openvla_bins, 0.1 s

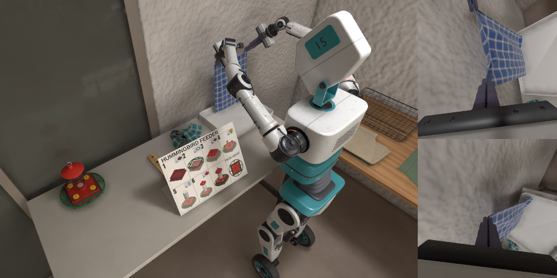R 235 -551 1637, -63 30 72, 47 88 4, 2. L 51 -439 1538, -18 5 98, 47 88 4, 2. Base. Camera 1120, 0 -72 -69

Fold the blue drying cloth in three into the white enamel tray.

126 127 130 131 127 129 0 126 127 130 130 127 129 1 128 128 128
